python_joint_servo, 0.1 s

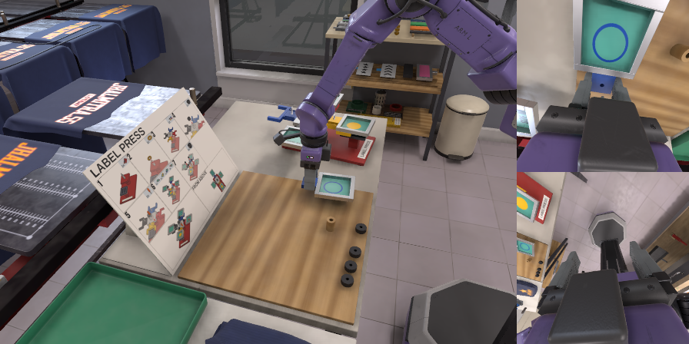R joints 128 20 89 101 89 115 -136, 359 12 389, 0 0 -100, 0 -100 0, 94. L joints 155 42 -41 109 -18 -30 -151, 312 559 58, 0 0 -100, -81 58 0, 39. Torso joints 768. Base. Camera -416 963 693, 76 -27 -59, -35 -93 -4
right.servo_j([2.235, 0.343, 1.547, 1.770, 1.558, 2.011, -2.365])
right.gripper.move(0.094)
left.servo_j([2.712, 0.741, -0.719, 1.909, -0.310, -0.520, -2.627])
left.gripper.move(0.039)
torso.move(0.768)
base.move(0.000, 0.000, 0.000)

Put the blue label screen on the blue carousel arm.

right.servo_j([2.234, 0.344, 1.547, 1.771, 1.558, 2.010, -2.366])
left.servo_j([2.781, 0.580, -0.736, 1.931, -0.099, -0.655, -2.359])
left.gripper.move(0.029)
